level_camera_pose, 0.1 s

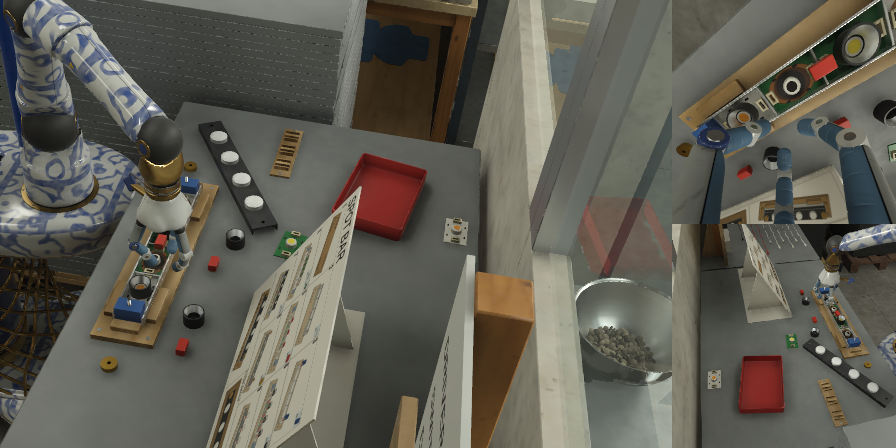R -204 1032 1074, 1 100 -1, 95 0 32, 35, tips 0 -25 146, 22 13 146, -22 13 147. Base. Camera 1110, 6 65 76, 100 -10 0
R449758519501600499595500532035t500500500i500500500m500500500 B500500500

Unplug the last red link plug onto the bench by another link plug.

R446758526501600500572500569035t500501500
